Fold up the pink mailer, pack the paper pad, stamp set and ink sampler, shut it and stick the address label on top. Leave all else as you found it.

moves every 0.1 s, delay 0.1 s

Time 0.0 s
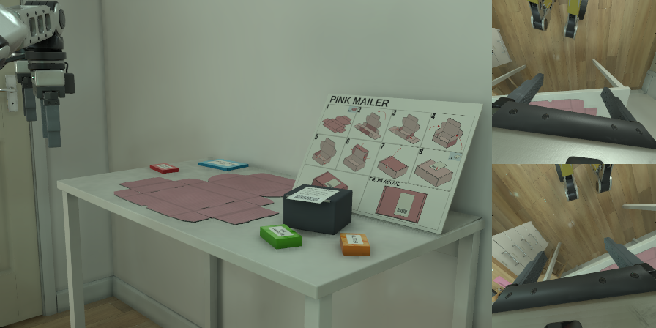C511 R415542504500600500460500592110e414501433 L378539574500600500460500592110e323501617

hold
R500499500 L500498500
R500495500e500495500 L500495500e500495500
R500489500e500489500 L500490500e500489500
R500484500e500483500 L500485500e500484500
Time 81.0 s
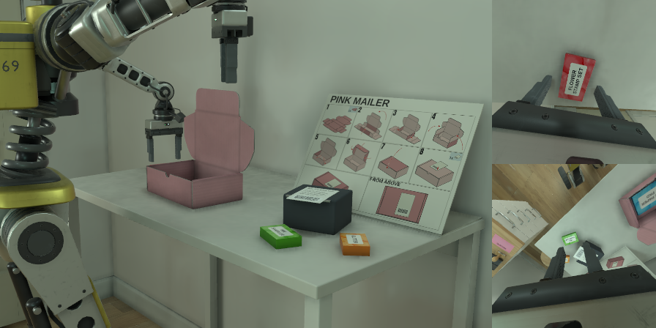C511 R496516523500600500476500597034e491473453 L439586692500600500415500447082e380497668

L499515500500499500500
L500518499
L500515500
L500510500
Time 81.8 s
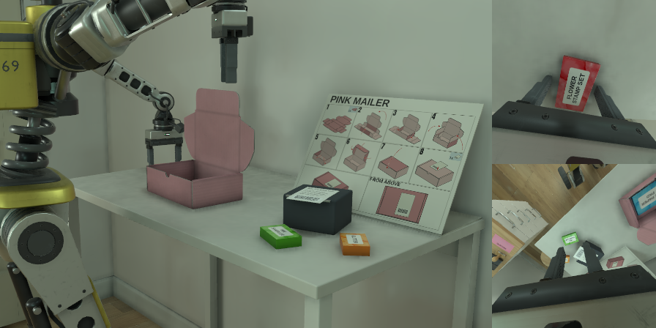C511 R496516523500600500476500597034e491473453 L439594692500600500416500446082e383501668

hold
hold
hold
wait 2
L500490500
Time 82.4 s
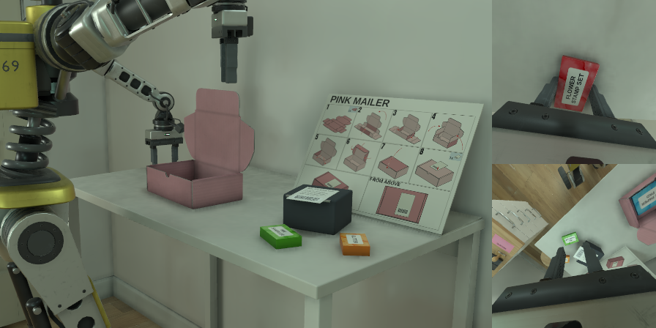C511 R496516523500600500476500597034e491473453 L439594692500600500416500446057e383501668

L499478498
L496464490
Re500500500 L492456479e472479499
L488457466
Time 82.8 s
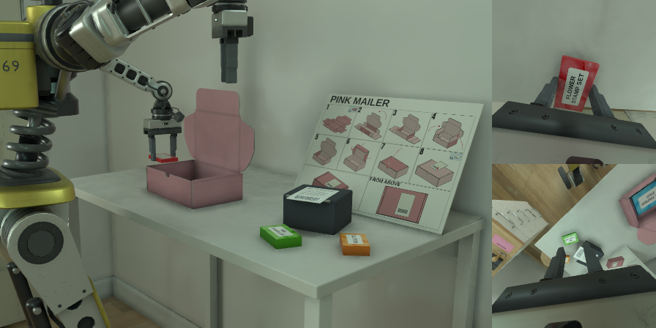C511 R496516523500600500476500597034e491473453 L438583689500600500416500446057e378497668

L486464455500499501500
L489471448500498501500
L494475444
L501480441499498500500
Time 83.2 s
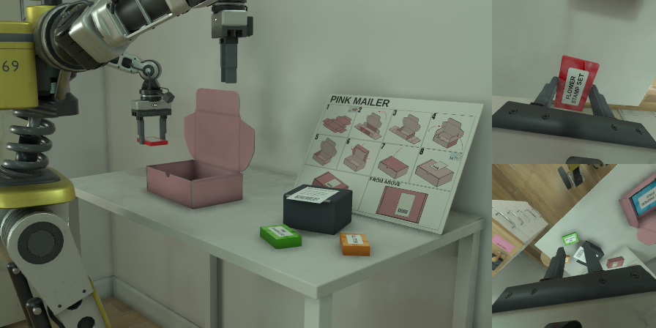C511 R496516523500600500476500597034e491473453 L432567666500600501417501445057e363491666

L507485440499497500500
L515490440e529489504
L522494442499498501500e543486505
L529497445e556488502
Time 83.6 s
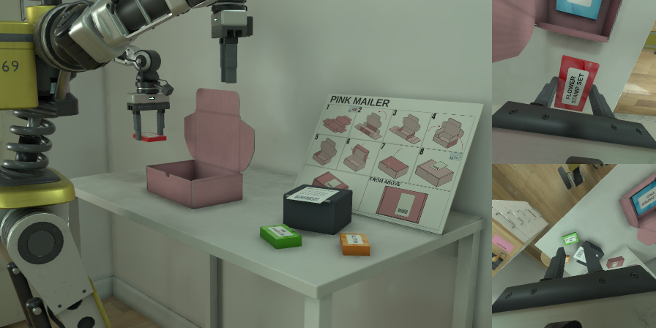C511 R496516523500600500476500597034e491473453 L438561641500600500419500442057e373487668

L534501447499498500500e563491497
L538503451500498500500
L542505455
L544509459499499500500
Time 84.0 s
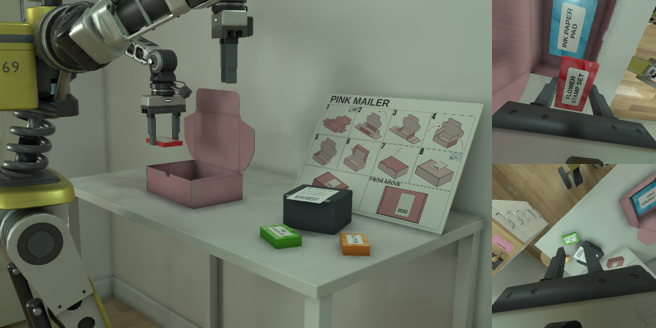C511 R496516523500600500476500597034e491474453 L453563619499600501420500440057e402484664

L542513465
L530516477
L516517489500500499500
L506511498
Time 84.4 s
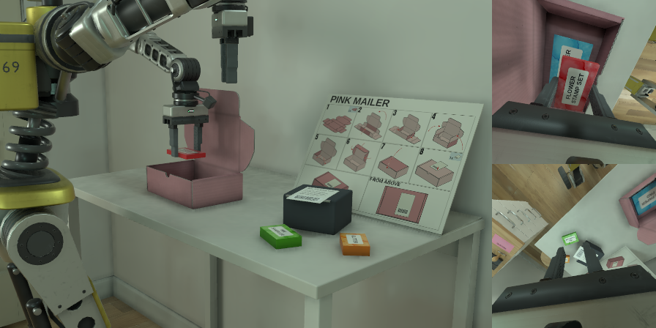C511 R496516523500600500476500597034e491474453 L466568609499600500420499439057e417488657

L502504501
hold
hold
L505507503
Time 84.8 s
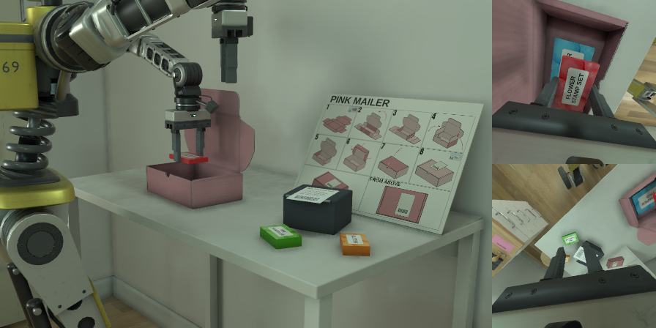C511 R496516523500600500476500597034e491474453 L467570608500600500420500439057e419489656

L509516506500499500500e506506497
L507527505
L502534502
L499534500
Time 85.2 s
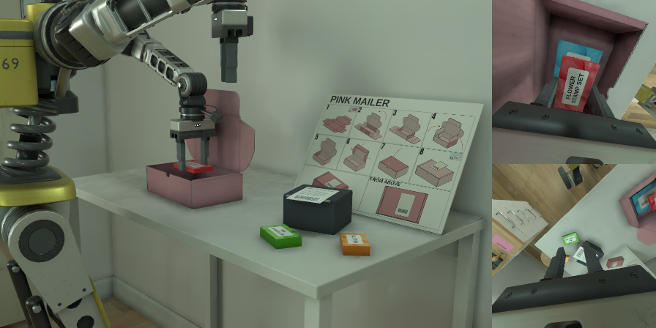C511 R496516523500600500476500597034e491473452 L469578610500600500421500439057e421492655

L500528500
L500521500
L500514500
L500506500
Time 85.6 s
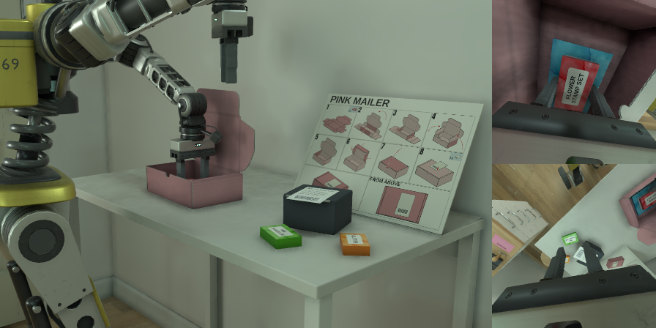C511 R496516523500600500476500597034e491473452 L469590610500600500421500439057e423500653

L500502500500500500513
hold
hold
hold
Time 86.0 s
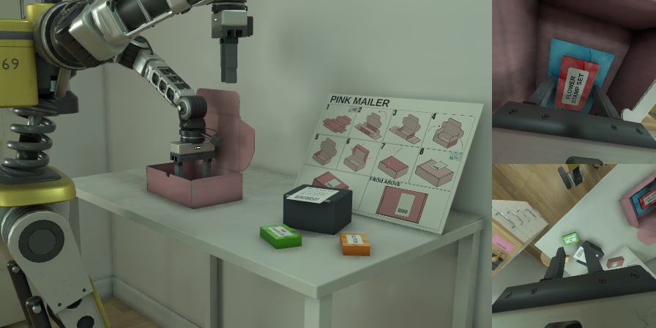C511 R496516523500600500476500597034e491473452 L469591610500600500421500439070e423501653

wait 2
R505513498500506500500 L500487500
R511527496500514500511 L500473500
R515537494500522500500 L500459499
R518541494500527500508 L495450499e488469508
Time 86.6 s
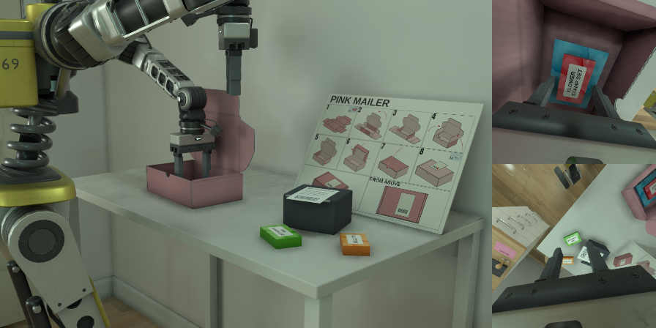C511 R499523522500600500490500600045e491476451 L469583610500600500421500439070e422498654

R518540495500530500500e499516495 L481449501e480467512
R518537496500531500508e500509496 L466453505
R518534497500531499500 L461454512
R519533496500530499508 L462455517
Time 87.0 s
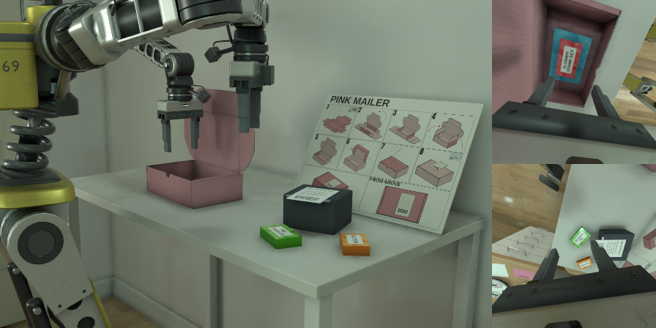C511 R508542520500600500540501592061e491483450 L457559612500600500421500439070e408482661

R519533496501530500500 L466453520
R520533497501530500500 L469451522
R520535497500530499500 L471450525
R519539497500530499500 L471451527
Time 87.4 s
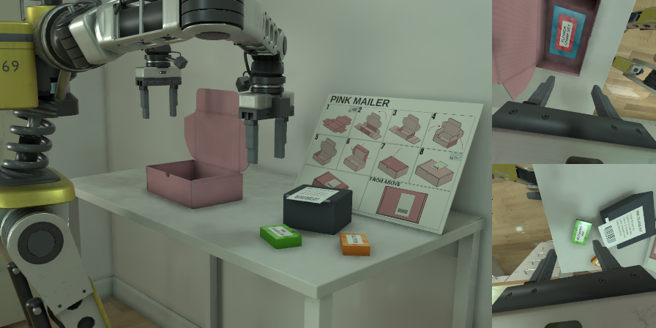C511 R515555518500600500572500569069e492485451 L445541620500600500421501439070e392477665

R516544497500528500500e508515508 L471453527e452495500
R514545498500525500503e509518510 L471455527e457497497
R509541499500516500500 L475463523
R504534500 L481474517
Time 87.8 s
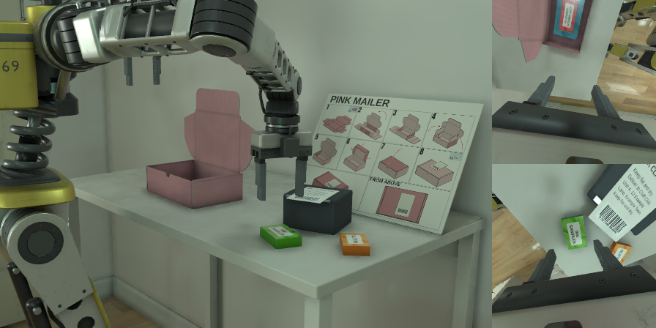C511 R522574517499600500593501536072e496491455 L433521632501600500421501439070e371475665

R501529500501501499500 L490486509
R500524500 L497495504500500500500
R500514500500500500500
R500505500
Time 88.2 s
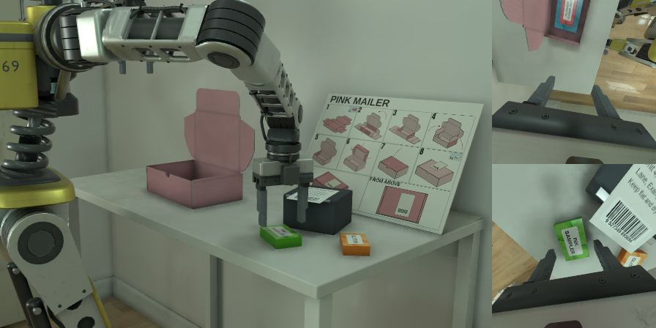C511 R522586517500600500594500534072e499495459 L429516635500600500421500439070e365476665

hold
hold
R499507501500499500500
R499515502
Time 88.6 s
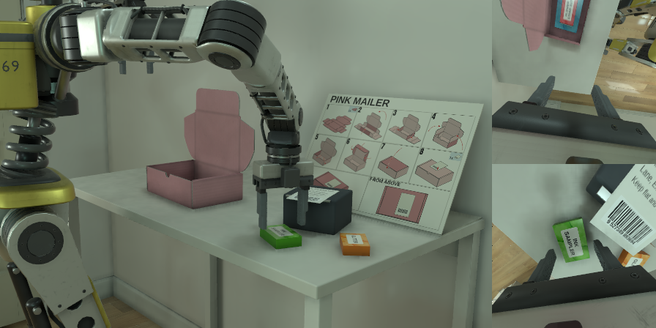C511 R522586517500600500594500534072e499495459 L429516635500600500421500439070e365476665

R500518501500499500500e502509504
R501515500e501511503
R500510500e501505502
R500505500e501501502
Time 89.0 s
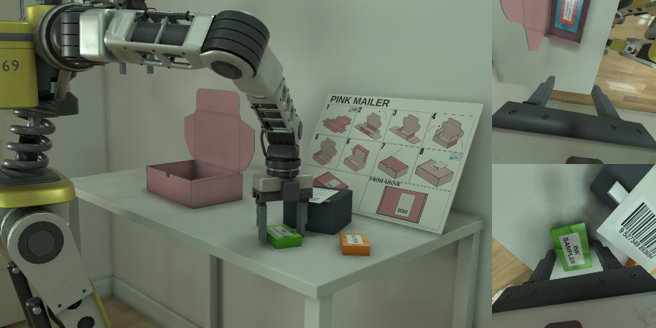C511 R522593517500600500594500535072e500499461 L430516635500600500421500439070e365476665

hold
hold
R500500500500500500480
hold
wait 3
